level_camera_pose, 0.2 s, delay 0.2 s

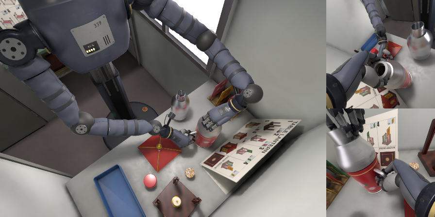R 131 951 327, 63 64 44, 58 0 -81, 0, tips 15 39 123, 23 47 124, 7 48 124, -10 41 60, -22 41 55. L 205 804 341, 0 100 0, 94 0 33, 51, tips 15 -15 124, 21 -81 125, 4 -80 125, -13 -79 122, -28 -80 109. Base. Camera 1064, -2 89 45, 100 2 0
R533738332563564544558500419000t500500500i500500500m500500500r500500500l500500500 L551701335500600500594500533051t500500500i500500500m500500500r500500500l500500500 B500500500

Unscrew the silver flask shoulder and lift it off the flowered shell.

Rt500504499i501502500 L551701335500600500583500556034t504460488i499525495m500514497r500504500l500503500
